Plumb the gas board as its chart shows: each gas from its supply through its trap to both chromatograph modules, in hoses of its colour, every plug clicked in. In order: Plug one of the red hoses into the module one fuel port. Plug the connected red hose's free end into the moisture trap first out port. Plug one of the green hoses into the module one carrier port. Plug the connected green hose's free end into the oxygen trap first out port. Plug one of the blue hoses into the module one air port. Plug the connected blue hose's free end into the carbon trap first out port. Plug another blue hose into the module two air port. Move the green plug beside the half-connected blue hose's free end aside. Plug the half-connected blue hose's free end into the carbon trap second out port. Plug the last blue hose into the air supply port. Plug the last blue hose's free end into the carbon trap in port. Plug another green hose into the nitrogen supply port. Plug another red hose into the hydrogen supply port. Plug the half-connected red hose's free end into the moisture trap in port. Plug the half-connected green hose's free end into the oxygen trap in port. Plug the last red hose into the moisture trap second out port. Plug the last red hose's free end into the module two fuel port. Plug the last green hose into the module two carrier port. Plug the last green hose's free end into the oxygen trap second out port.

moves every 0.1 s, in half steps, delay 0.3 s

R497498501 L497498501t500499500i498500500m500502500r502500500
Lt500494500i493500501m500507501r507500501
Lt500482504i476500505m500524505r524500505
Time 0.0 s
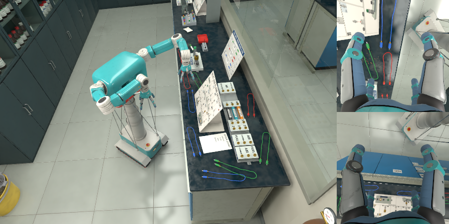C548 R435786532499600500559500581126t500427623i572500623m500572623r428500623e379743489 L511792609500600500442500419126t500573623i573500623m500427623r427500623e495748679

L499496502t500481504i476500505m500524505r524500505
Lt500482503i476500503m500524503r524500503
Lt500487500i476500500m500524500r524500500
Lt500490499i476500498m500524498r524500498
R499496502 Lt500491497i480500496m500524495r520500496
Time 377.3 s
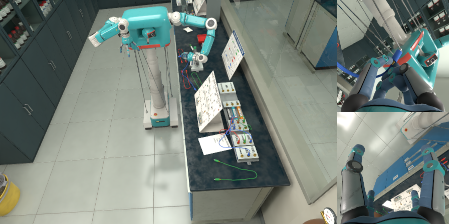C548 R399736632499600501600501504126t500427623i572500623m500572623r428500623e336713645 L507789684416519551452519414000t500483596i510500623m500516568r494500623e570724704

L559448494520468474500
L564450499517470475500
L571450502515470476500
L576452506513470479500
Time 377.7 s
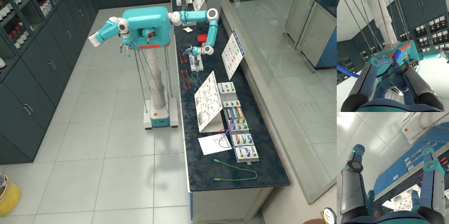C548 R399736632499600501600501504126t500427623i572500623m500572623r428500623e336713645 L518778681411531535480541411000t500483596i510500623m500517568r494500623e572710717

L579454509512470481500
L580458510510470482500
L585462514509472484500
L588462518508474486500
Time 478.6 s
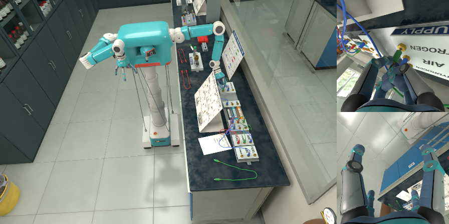C548 R402736559499600501600501504126t500427623i572500623m500572623r428500623e339713572 L591825608534571438466570562000t500483596i508500623m500516568r492500623e577717659

Li494500499r505500499
Li493500498r507500498
Li494500496r510500496
hold
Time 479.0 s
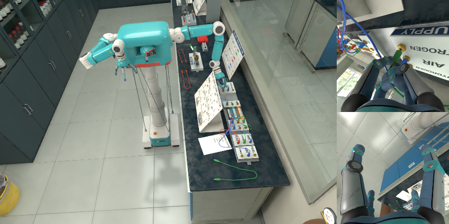C548 R402736559499600501600501504126t500427623i572500623m500572623r428500623e339713572 L591825608534571438466571562000t500482596i507500624m500517568r491500624e577717659

L499508502
L497510501
L497512501i498500498r501500498
L497516501i497500498r502500497
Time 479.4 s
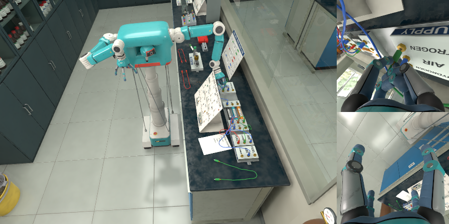C548 R402736559499600501600501504126t500427623i572500623m500572623r428500623e339713572 L591825608534571438466571562000t500482596i508500624m500517568r492500624e577717659

L499516502i496500497r502500497
L498518504i495500497r504500496
L498522504i494500498r505500497
L497522503i493500499r508500498
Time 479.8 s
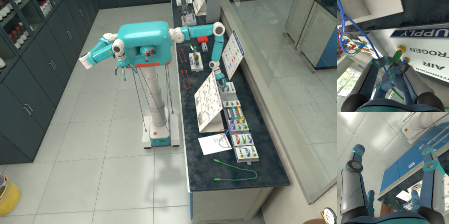C548 R401736559499600501600501504126t500427623i572500623m500572623r428500623e339713572 L591826608534570438467571562000t500483596i508500623m500516568r491500623e577719659

hold
hold
hold
hold
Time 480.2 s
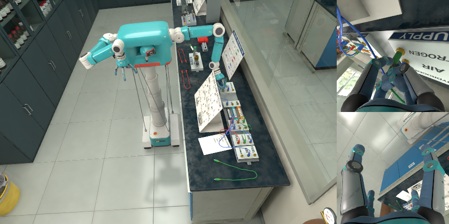C548 R401736560499600501600500504126t500427623i572500623m500572623r428500623e339713572 L591827608534570438467571562000t500482596i507500623m500517568r491500623e577720659

L501508503
L501500503
L499498502
L500494500i499500498r502500499
